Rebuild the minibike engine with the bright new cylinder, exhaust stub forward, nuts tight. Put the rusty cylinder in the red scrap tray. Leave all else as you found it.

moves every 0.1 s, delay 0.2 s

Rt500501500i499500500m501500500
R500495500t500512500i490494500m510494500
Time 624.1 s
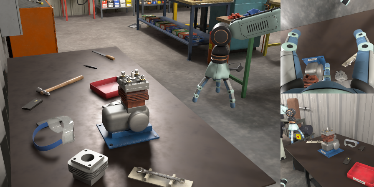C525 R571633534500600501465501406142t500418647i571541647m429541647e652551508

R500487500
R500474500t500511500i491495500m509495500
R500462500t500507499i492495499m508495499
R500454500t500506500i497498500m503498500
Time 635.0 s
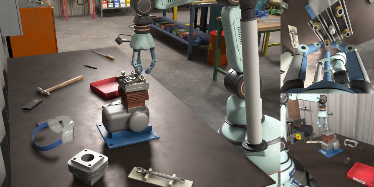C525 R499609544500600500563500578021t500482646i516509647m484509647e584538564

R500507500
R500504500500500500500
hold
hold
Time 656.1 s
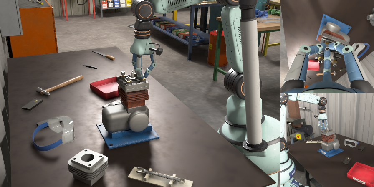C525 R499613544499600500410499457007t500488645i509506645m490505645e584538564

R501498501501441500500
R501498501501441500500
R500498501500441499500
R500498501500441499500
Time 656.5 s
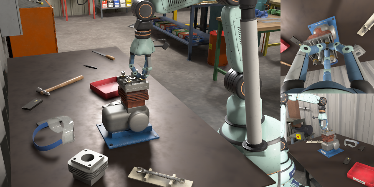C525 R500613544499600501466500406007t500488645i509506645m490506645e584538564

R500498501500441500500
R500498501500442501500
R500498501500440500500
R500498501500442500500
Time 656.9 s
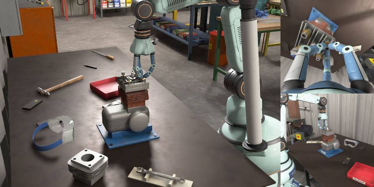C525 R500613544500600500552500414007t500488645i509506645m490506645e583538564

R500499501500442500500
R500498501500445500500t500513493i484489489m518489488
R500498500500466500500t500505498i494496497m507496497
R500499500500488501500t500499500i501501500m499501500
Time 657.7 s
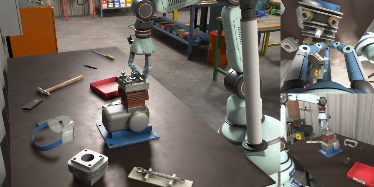C525 R500612544499600501600501505014t500485646i512508645m487507646e584538564

Rt500498500i503501500m497502500
Ri503501501
Rt500498501i503501501m498501501
Rt500498501
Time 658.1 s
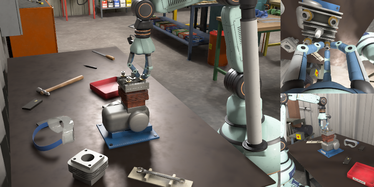C525 R500612544499600501600501505022t500481646i516510646m484509646e584538564

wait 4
R500501500
hold
hold
hold
R500498500500522500500
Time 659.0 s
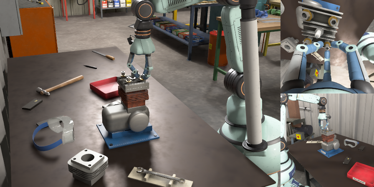C525 R500613544499600501600501505024t500480647i517510646m483510647e584538564

R500495500500545500500
R500495500500553500500
R500497500500553500500
R500499500500554500500
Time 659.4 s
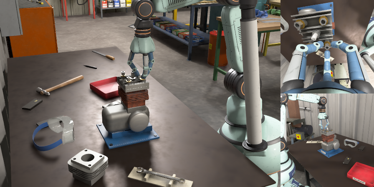C525 R500611544499600501589501455024t500480647i517510646m483510647e584538564

R500500500500553500500
R500500500500553500500
R500500500500554500500
R500500500500554500500
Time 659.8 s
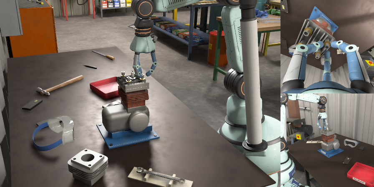C525 R500611544499600501538501408024t500480647i517510646m483510647e584538564

R500500500500554500500
R500500500500553500500
R500500500500553500500
R500501500500554500500
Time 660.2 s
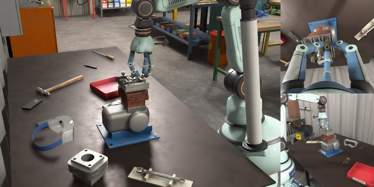C525 R500611544499600501451500413024t500480647i517510646m483510647e584538564

R500502500500554500500
R500504500500553500500m499500500
R500505501500550500500t500505500i496498500m504497500
R500504501500532500500
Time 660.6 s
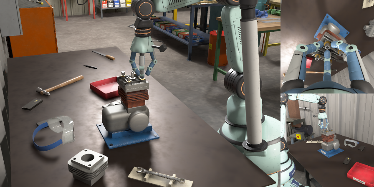C525 R500612544500600501403500475024t500480647i517510646m483510647e584538564

R500501500t500505500i496497500
Rt500505500i496497500m504498500
R500500500500500501500t500502499i498498499m503499499
Rt500509496i490494494m511494494
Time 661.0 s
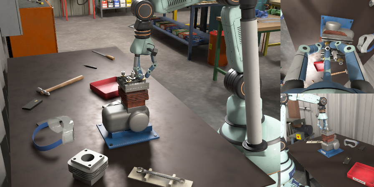C525 R500613544500600501400500503015t500485647i513508646m487507647e583538564

R500500500t500514492i482490489m519489488
Rt500513494i484491491m517491490
Rt500512493i484491490m517491489
Ri484491490
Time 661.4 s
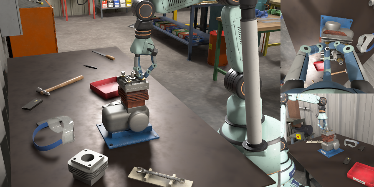C525 R500613544499600501400499504008t500488645i511506645m490505645e584538564

Rt500512493
R500500500500496500500
R500500500500478500500t500512494
R500500500500458499500
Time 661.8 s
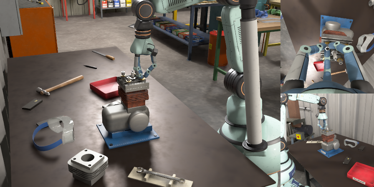C525 R500613544499600501400499503008t500489645i511506645m490506645e584538564

R500500500500448499500t500513493i482490488m518490488
R500500500500446500500t500515491i480488486m520488486
R500500500500445500500t500517490i477487484m522487484
R500500500500446500500t500518489i477486483m524487482
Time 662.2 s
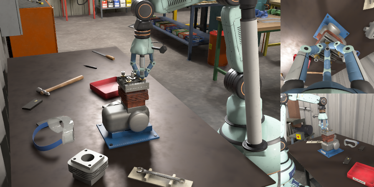C525 R500613544499600501417500444007t500489645i511506645m490506645e583538564

R500500500500447500500
R501499500500447500500
R501499500500446500500
R500500500500447500500
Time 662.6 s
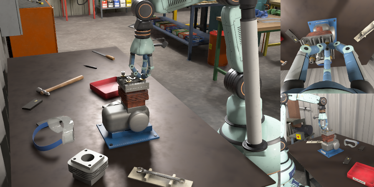C525 R499613544499600500484500401007t500489645i510506645m490505645e584538564

R500500500500446500500
R500500500501446500500
R500500500501447500500
R501500500500446500500
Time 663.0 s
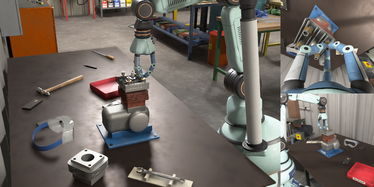C525 R499613544499600501567501426007t500489645i510506645m490505645e584538564

R501499501500446500500
R500498501500450500500
R500498500500469500500
R500498500
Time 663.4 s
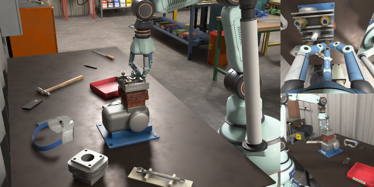C525 R500613544499600501599501487007t500489645i510506645m490505645e584538564

R500498500t500515491i480489486m521489485
R500499500t500512494i484491490m517491490
hold
hold
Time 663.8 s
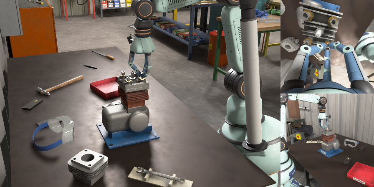C525 R500612544499600500600501505007t500489645i511506645m490505645e584538564

R500497500m517491489
R500493500
R500491500
R500492500
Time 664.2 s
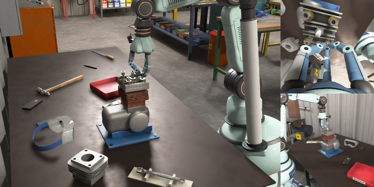C525 R500610544499600500600501505007t500488646i511506645m490505646e584538564

hold
hold
hold
R500494500500502499500
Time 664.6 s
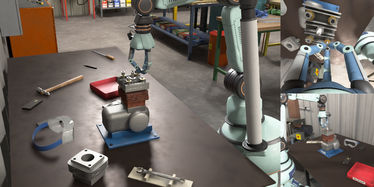C525 R500608544499600500600501505007t500488646i511506645m490505646e584538564

R501489499500506500500i485491491m516492490
R507490492500513500500
R514495483500520500500
R521500472500527500500
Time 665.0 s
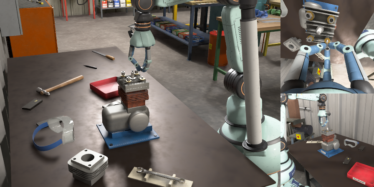C525 R500605543499600500600501498008t500488646i511506645m490505646e584538564

R526505465500532500500t500513492i482490488m518490488
R528512463500536499500t500515491i480489486m520489486
R527520464500540500500t500517491i478488485m522488485
R521531473500540500500t500517490i478487484m523487483
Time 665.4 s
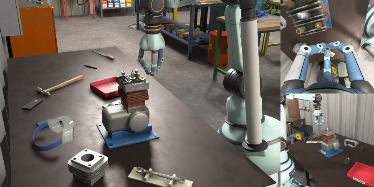C525 R511607528499600501587501450007t500489645i511506645m490506646e589537565

R514541481499539500500i477487483
R510547487499538500500
R508550489499538500500i478487484
R507549491499536500500
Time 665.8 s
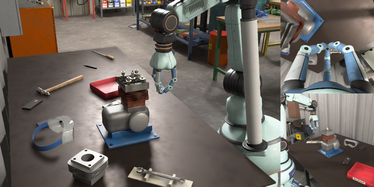C525 R518624519499600501544502410007t500489645i510506645m490505646e588537564

R507549491499536500500
R507549491500536500500
R507550491500536500500
R507549490500535501500
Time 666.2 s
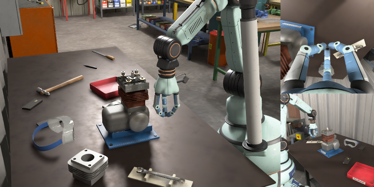C525 R521646515500600501491501400007t500489645i511506645m490505645e580539559

R506547491500534501500
R504539494499530501500
R503532497499524500500
R502523499500517500500
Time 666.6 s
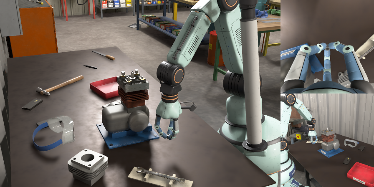C525 R524664511499600501449501414007t500489645i511506645m490505645e572541553

R500515500500511500500t500514492i481489487m520489487
R500507500t500511494i485491491m516492490
hold
hold
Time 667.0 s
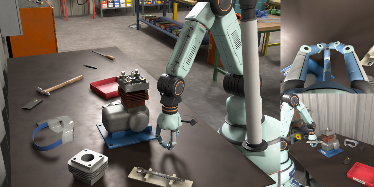C525 R524674510500600501430500428007t500489645i511506645m490505646e566545548

Ri484491490
hold
R500502500
R500505500
R500505500
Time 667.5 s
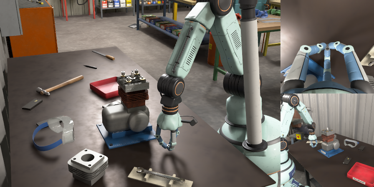C525 R524674510500600501431500428007t500489645i511506646m490506646e566545548

R500504500500501500500
R500503500
hold
hold
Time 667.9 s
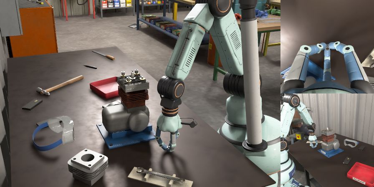C525 R524676510500600501430500428007t500489645i511506646m490506646e564545547

hold
R500501500
hold
R500501500
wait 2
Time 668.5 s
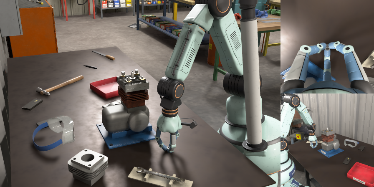C525 R524676510500600501430500429007t500489645i511506646m490506646e564546547

Rt500506497i492495495m508495495
Rt500499500i499500500m501500500
Rt500498500i502501500m498501500
Rt500496500i503502500m497502500
Rt500494500i505503500m494504500
Rt500493500i506504500m493504500
Rt500493501i507504501m492505501
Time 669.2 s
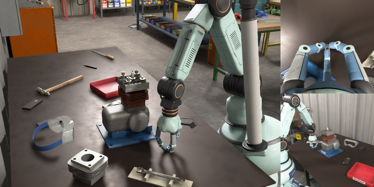C525 R524676510500600501430500429013t500485646i513507646m488507646e564546547

Rt500494501i506504501m493504501
hold
Rt500502499i497499499m503498499
Rt500512496i486492494m515491494
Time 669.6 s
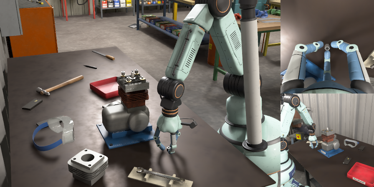C525 R524676510500600501430500429027t500479646i518510646m482511646e564546547

Rt500519491i477487487m524486487
Rt500518491i477487486m523487485
R500496500t500511494i485491490m515492490
R500490500t500503499i494497497m505497497
